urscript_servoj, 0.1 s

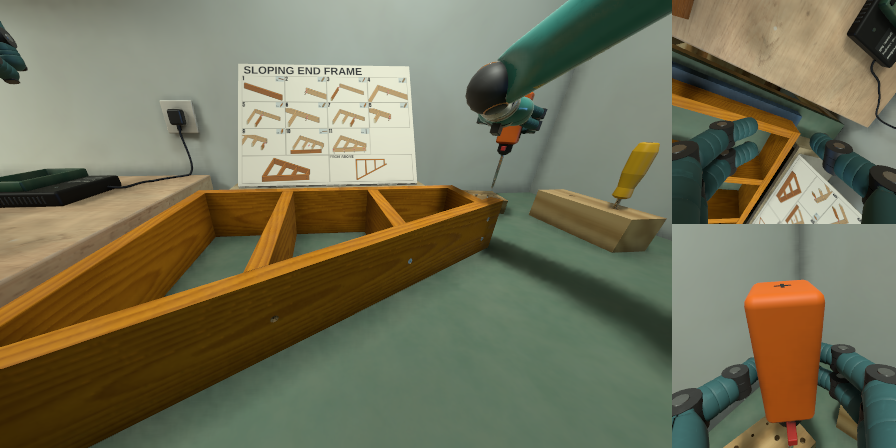R joints 109 45 -120 58 -143 65 27, 775 -413 225, 68 -70 -23, -72 -70 -2, 35, tips 0 -24 144, 12 28 147, -12 28 147. L joints 129 97 -101 113 -81 76 70, 481 353 290, 35 1 -94, 82 49 31, 44, tips 0 31 145, 12 -30 147, -12 -30 147. Torso joints 456. Base. Head 0 25. Camera 199 0 233, 91 0 -42, 0 -100 0
servoj([1.8960, 0.7833, -2.1016, 1.0162, -2.4921, 1.1381, 0.4785]) # right
rq_move(184) # right
set_thumb([0.000, -0.024, 0.144]) # right
set_index([0.012, 0.028, 0.147]) # right
set_middle([-0.012, 0.028, 0.147]) # right
servoj([2.2583, 1.7013, -1.7562, 1.9748, -1.4137, 1.3200, 1.2276]) # left
rq_move(167) # left
set_thumb([0.000, 0.031, 0.145]) # left
set_index([0.012, -0.030, 0.147]) # left
set_middle([-0.012, -0.030, 0.147]) # left
set_torso([0.456])
set_base([0.000, 0.000, 0.0000])
set_head([-0.0001, 0.4346])

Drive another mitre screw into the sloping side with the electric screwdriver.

servoj([1.8928, 0.7898, -2.1152, 1.0182, -2.5324, 1.1048, 0.4811]) # right
rq_move(214) # right
set_thumb([0.000, 0.008, 0.129]) # right
set_index([0.012, -0.003, 0.135]) # right
set_middle([-0.012, -0.002, 0.135]) # right
servoj([2.2578, 1.7024, -1.7567, 1.9759, -1.4138, 1.3194, 1.2274]) # left
set_index([0.012, -0.030, 0.146]) # left
